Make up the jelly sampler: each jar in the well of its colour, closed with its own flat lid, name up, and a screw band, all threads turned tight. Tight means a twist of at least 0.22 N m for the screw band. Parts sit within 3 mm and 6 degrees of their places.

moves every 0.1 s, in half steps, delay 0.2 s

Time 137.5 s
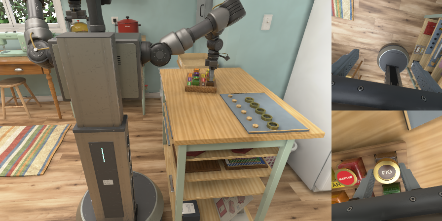C528 R571614566500600500481500402049e573512512 L361550602500600500600500505110e338483542

R501500502500610500500
R501500502500610500500
R501500502500612500500
R500500500502610499500
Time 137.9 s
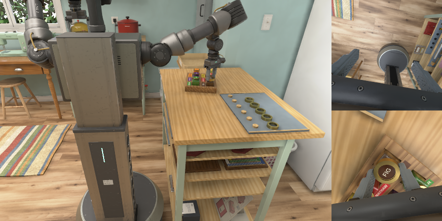C528 R571614566500600500419500441049e575515511 L361550602500600500600500505110e338483542

R500500500502610499500
R501500502500610500500
R501500502500604500500
R501500502500592500500
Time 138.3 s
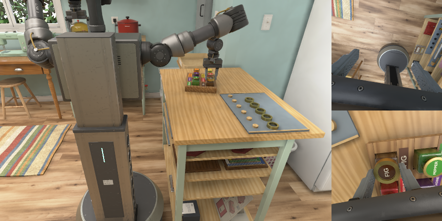C528 R571614566500600500401500512049e577520509 L361550602500600500600500505110e338483542

R500500500502576499500
R500500500500560500500
R499500498500538500500
R500500500500520500500
